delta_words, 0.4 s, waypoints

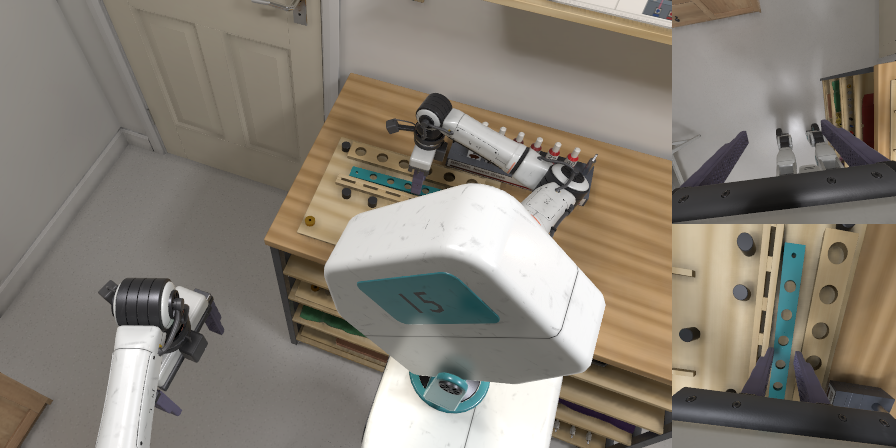R 205 1135 797, 0 100 0, 34 0 94, 35. L -226 866 252, 0 100 0, 37 0 93, 128. Base. Camera 1172, 0 86 51, 100 0 0

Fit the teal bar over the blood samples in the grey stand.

R left 6 down 2 near 1 tipaway 0 close 27 L right 0 B500500500
